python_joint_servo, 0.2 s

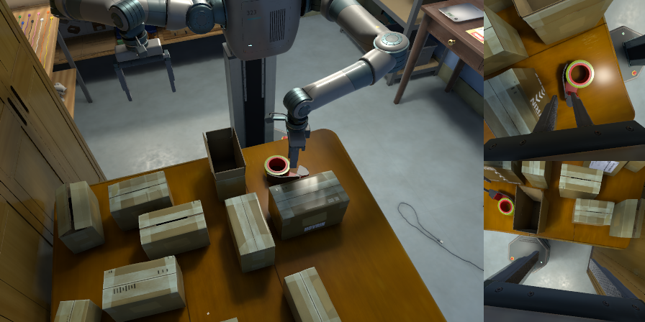R joints 10 105 12 128 -64 98 -140, 358 -464 383, 0 0 -100, 0 -100 0, 128. L joints 90 9 -99 91 -90 81 -22, 580 -53 145, 0 0 -100, -97 24 0, 34. Torso joints 704. Base. Camera 1297 -395 1085, -63 14 -77, 27 96 -4
right.servo_j([0.178, 1.840, 0.214, 2.227, -1.116, 1.708, -2.449])
right.gripper.move(0.128)
left.servo_j([1.574, 0.156, -1.720, 1.591, -1.576, 1.420, -0.380])
left.gripper.move(0.034)
torso.move(0.704)
base.move(0.000, 0.000, 0.000)

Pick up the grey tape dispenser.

left.servo_j([1.538, 0.151, -1.743, 1.577, -1.610, 1.394, -0.382])
left.gripper.move(0.007)
